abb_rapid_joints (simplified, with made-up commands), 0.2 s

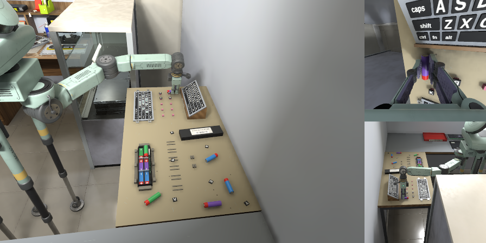R joints -55 99 93 57 102 93 -1, 818 386 825, 0 36 -93, 1 -93 -36, 17. Torso joints 561. Base. Camera 675 -835 1554, 13 77 -62, 99 -12 6
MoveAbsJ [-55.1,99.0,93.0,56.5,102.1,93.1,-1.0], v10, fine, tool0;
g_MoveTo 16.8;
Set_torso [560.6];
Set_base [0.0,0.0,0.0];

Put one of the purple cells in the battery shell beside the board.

MoveAbsJ [-55.1,99.0,93.0,56.4,102.0,93.1,-0.8], v10, fine, tool0;
g_MoveTo 0.0;
